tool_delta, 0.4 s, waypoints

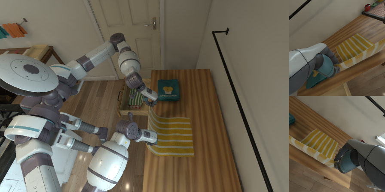R -83 862 279, -18 98 1, 98 18 -8, 0, tips 22 54 151, 30 69 154, 6 66 153. L -63 859 546, -17 99 1, -98 -17 8, 0, tips 22 -52 151, 29 -70 154, 7 -67 152. Base. Camera 1886, -10 81 58, 99 12 0

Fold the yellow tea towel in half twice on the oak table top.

R500512498501500500500t501511496i499489496m500499500 L500488499498500500500t501489496i500510496m500500500 B500500500
